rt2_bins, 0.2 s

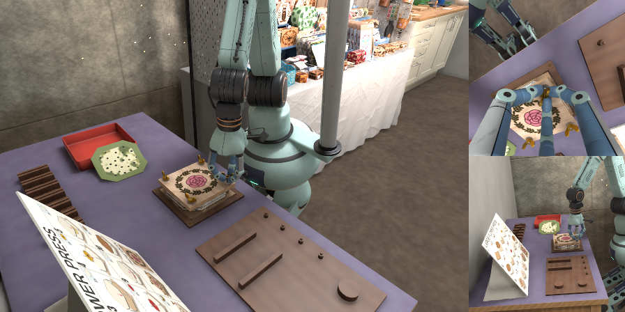R 265 156 72, 0 -1 -100, 86 50 0, 10, tips 0 -15 145, 8 5 146, -12 7 145. Base. Camera 690 650 560, -56 -62 -54, -75 66 1

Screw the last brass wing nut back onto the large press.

0 128 128 126 128 128 128 255 128 128 128 129 128 128 128 128 128 128 128 128
